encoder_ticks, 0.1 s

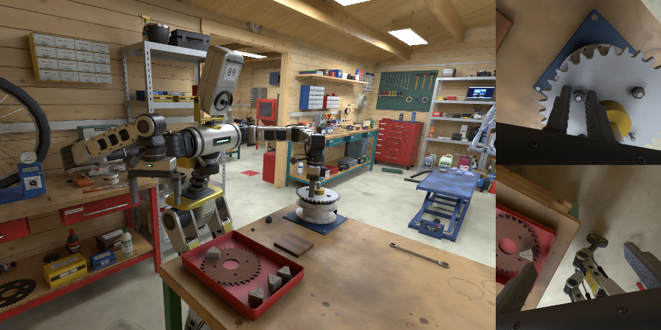R joints 99 106 -73 125 -77 112 80, 239 -437 212, 0 0 -100, -86 -51 0, 110. L joints 93 27 -90 85 -87 92 76, 492 104 130, 0 0 -100, -30 95 0, 19. Torso joints 417. Base. Camera 826 -851 500, -54 80 -26, 82 57 3
3178,3259,1215,3470,1174,3325,2957,110,3111,2354,1026,3017,1059,3094,2908,19,417,0,0,2048

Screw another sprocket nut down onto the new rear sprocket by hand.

3178,3259,1215,3470,1174,3325,2957,110,3111,2354,1026,3017,1059,3094,2978,19,417,0,0,2048
